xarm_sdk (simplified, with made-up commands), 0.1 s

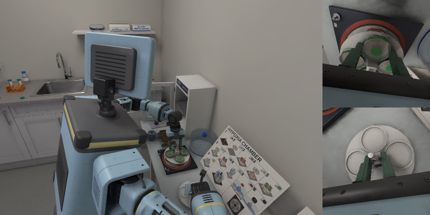R 394 -239 39, 37 45 -81, 76 -65 -2, 22. L 484 60 71, -4 -15 -99, 94 -33 1, 58. Base. Camera -72 -628 850, 47 74 -49, 85 -53 2
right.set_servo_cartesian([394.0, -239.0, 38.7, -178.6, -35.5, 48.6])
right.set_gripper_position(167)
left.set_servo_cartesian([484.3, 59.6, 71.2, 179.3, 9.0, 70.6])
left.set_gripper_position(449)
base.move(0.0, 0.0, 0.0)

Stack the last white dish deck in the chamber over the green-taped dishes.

right.set_servo_cartesian([393.9, -239.4, 38.2, -178.5, -35.5, 48.5])
right.set_gripper_position(105)
left.set_servo_cartesian([484.3, 59.7, 67.1, 179.3, 9.0, 70.7])
left.set_gripper_position(411)
